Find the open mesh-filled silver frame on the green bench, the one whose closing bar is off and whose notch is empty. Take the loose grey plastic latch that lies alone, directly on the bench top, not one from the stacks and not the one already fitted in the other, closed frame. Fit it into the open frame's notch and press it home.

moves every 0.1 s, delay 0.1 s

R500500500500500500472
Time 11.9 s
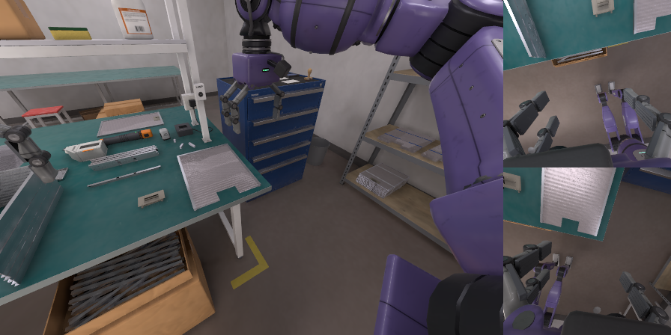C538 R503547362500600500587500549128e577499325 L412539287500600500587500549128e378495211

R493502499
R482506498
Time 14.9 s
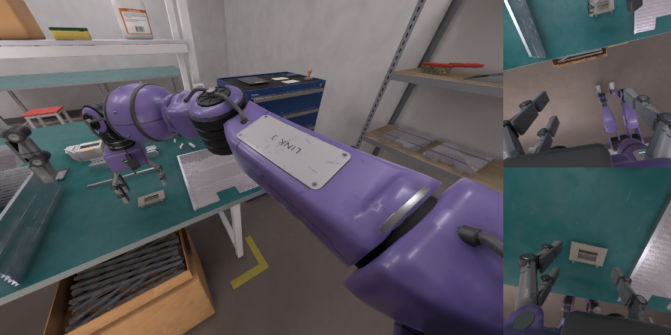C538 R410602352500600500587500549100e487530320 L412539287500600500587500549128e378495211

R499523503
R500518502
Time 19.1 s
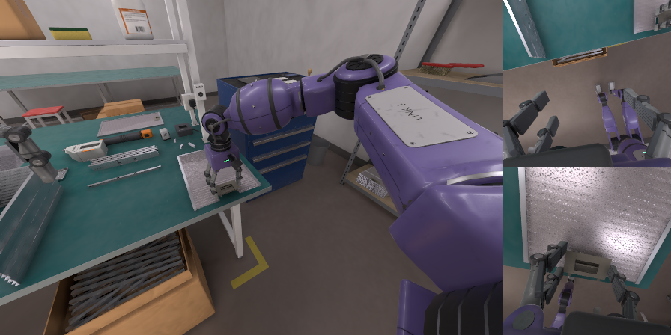C538 R477607361500600500588500547085e553519337 L412539287500600500587500549128e378495211

R500505500
R500504500
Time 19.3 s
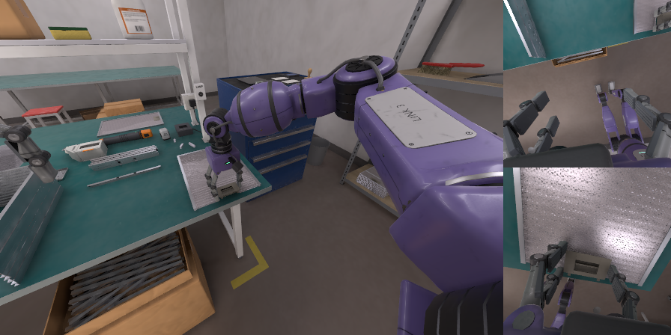C538 R477608361500600500588500547085e553520337 L412539287500600500587500549128e378495211

R500502500500500500510
R500501500500500500509
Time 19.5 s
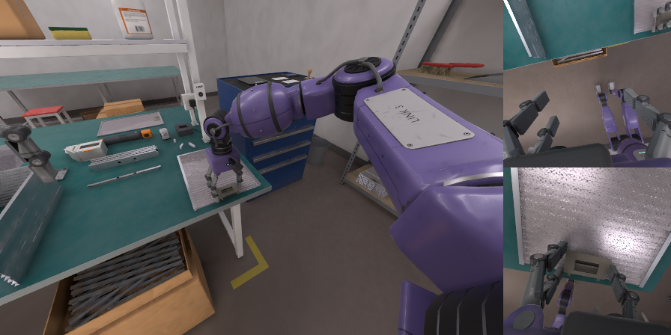C538 R477609361500600500588500547085e553520337 L412539287500600500587500549128e378495211

hold
hold
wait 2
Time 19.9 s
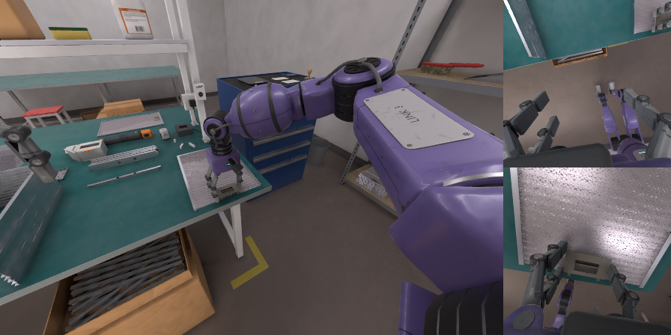C538 R477609361500600500588500547086e553520337 L412539287500600500587500549128e378495211

hold
hold
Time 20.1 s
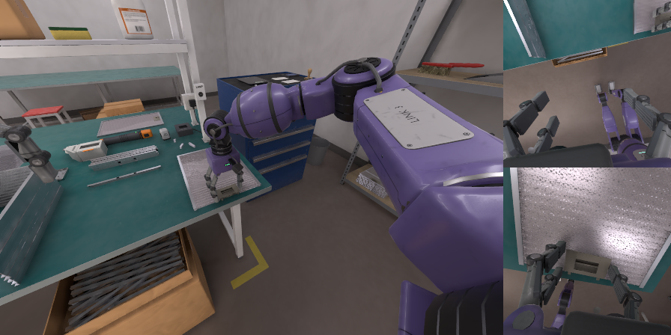C538 R477609361500600500588500547094e553520337 L412539287500600500587500549128e378495211

hold
hold
R500494500500500500486
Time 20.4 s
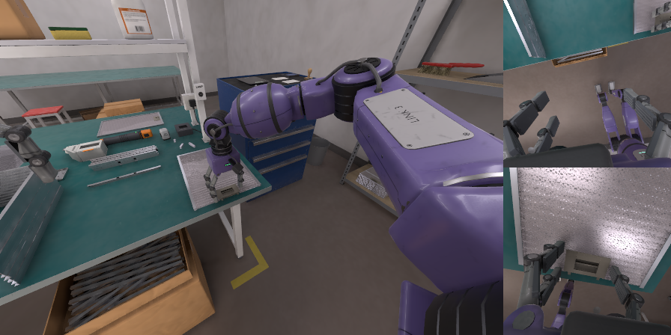C538 R477609361500600500588500547094e553520337 L412539287500600500587500549128e378495211

R500490500501500500460
R500492500501500500460
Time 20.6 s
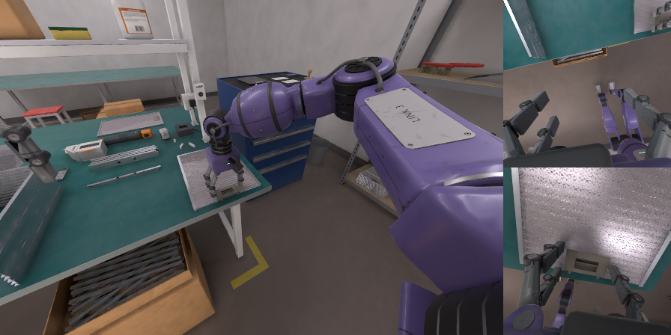C538 R477607361500600501588500547094e553519337 L412539287500600500587500549128e378495211

R500497499500500500460
R499500500500500500461
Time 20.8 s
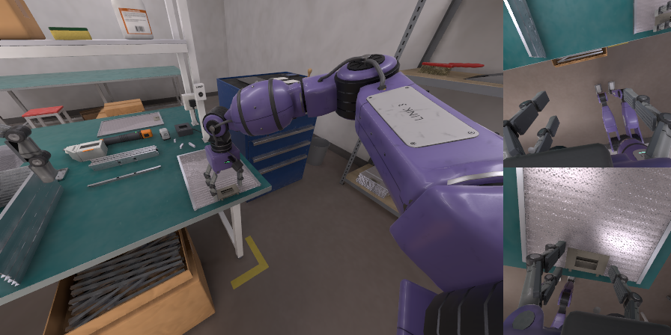C538 R477606361500600501588500547076e554519337 L412539287500600500587500549128e378495211

hold
R500500500
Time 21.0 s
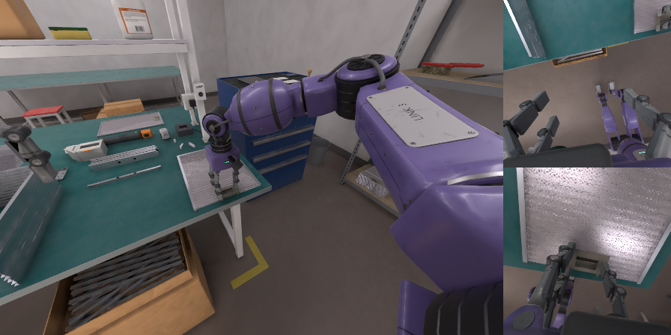C538 R477606361500600501588500547054e553519337 L412539287500600500587500549128e378495211

hold
R500503500
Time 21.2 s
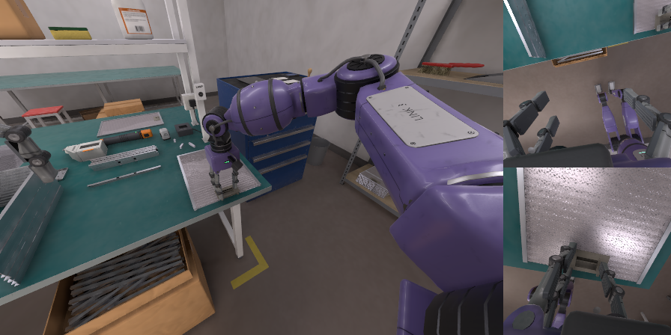C538 R477606361500600501588500547051e553519337 L412539287500600500587500549128e378495211

R500506500
R500507500
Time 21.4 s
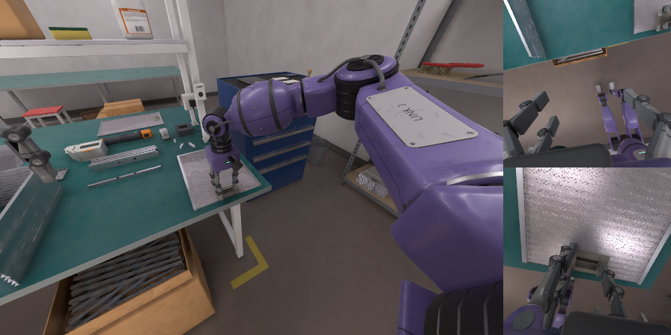C538 R477608361500600501588500547051e553519337 L412539287500600500587500549128e378495211

R500507500
R500510500
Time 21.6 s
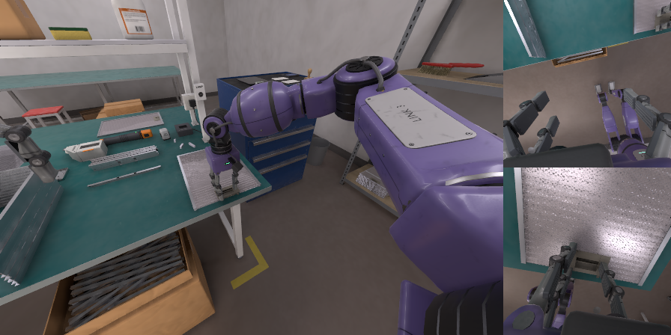C538 R477608361500600501588500547052e553520337 L412539287500600500587500549128e378495212

R500512500
hold
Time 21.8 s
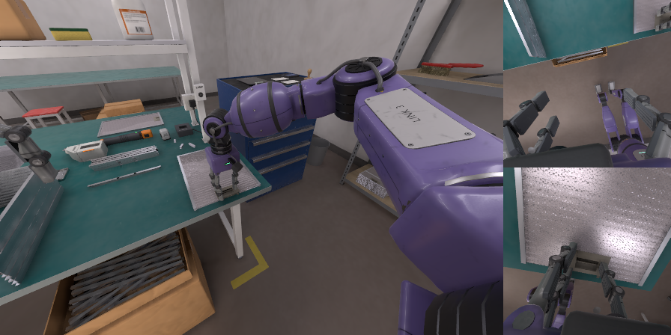C538 R476608361500600501588500547052e553520337 L412539287500600500587500549128e378495212

hold
R500504500
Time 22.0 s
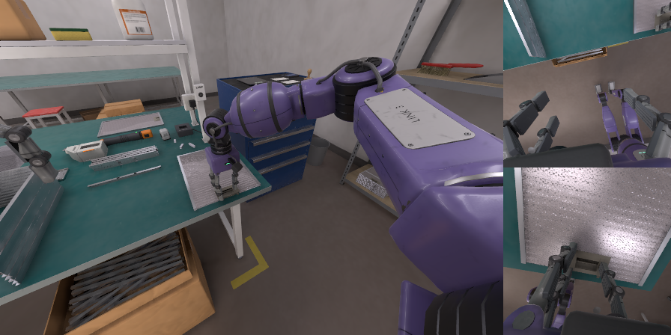C538 R476608361500600501588500547052e553520337 L412539287500600500587500549128e378495212

R501495500499500500540
R501486500500500500540
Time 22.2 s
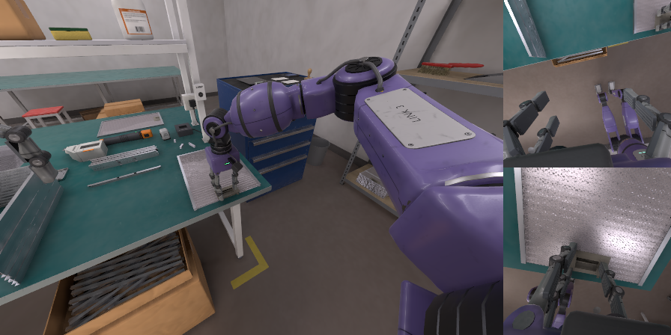C538 R477607360500600500588500547051e554519337 L412539287500600500587500549128e378495211

R503477499500500500540
R509471495500500500540e512484495
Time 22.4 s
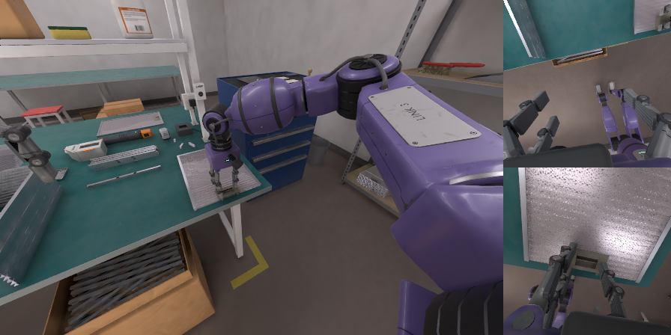C538 R477602360500600500588500547058e555517336 L412539287500600500587500549128e378495211

R515468493500500500540
R520468492500501500526
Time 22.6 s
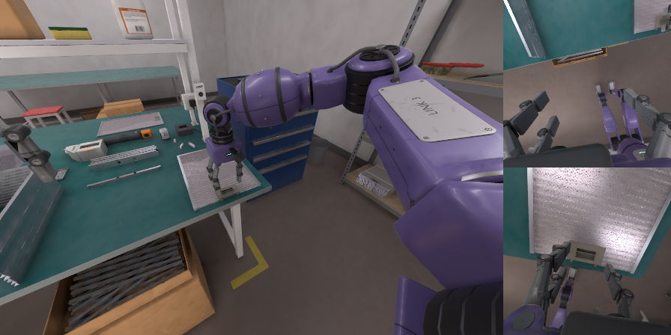C538 R481595359500600501588500547092e559513335 L412539287500600500587500549128e378495211

R523471490
R521479491
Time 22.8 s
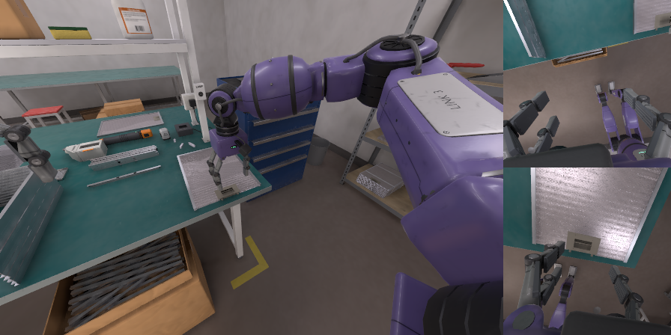C538 R485589357499600501589500546100e565511333 L412539287500600500587500549128e378495211

R515486493
R507494496
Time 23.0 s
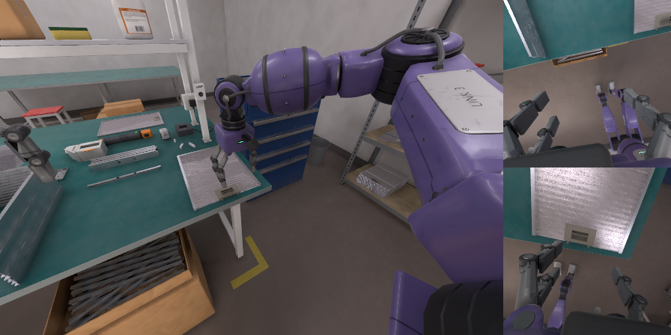C538 R489585355499600501589500546100e569510331 L412539287500600500587500549128e378495211

R502498499
hold
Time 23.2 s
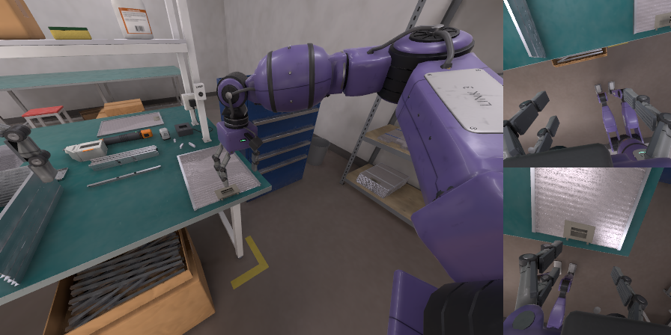C538 R490585355499600500589500546100e570509331 L412539287500600500587500549128e378495211

hold
hold
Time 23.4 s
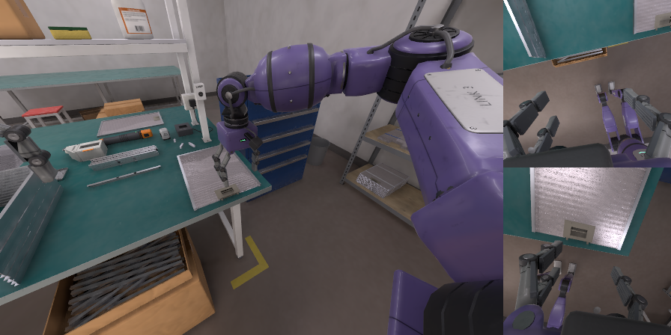C538 R490585355500600500589500546100e570509331 L412539287500600500587500549128e378495211

hold
hold
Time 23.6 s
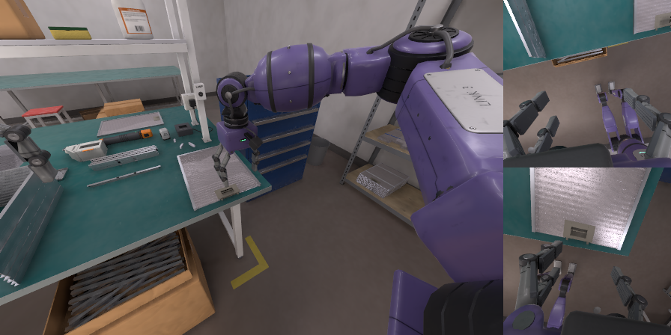C538 R490585355500600500589500546100e570509331 L412539287500600500587500549128e378495211

hold
hold
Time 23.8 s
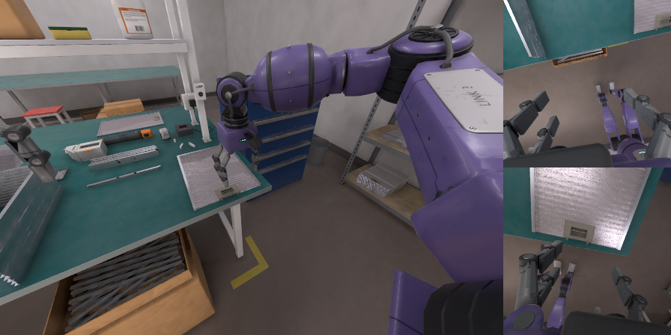C538 R490585355500600500589500546100e570509331 L412539287500600500587500549128e378495211

hold
hold
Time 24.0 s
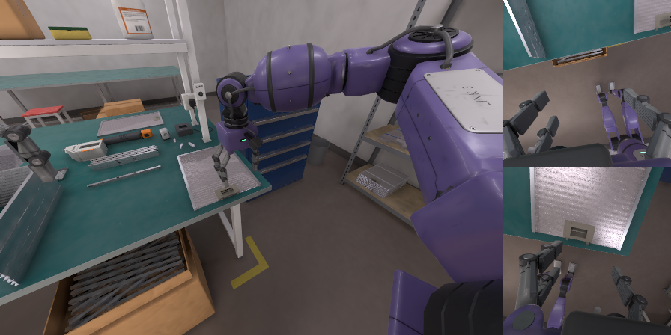C538 R490585355500600500589500546100e570509331 L412539287500600500587500549128e378495211

done
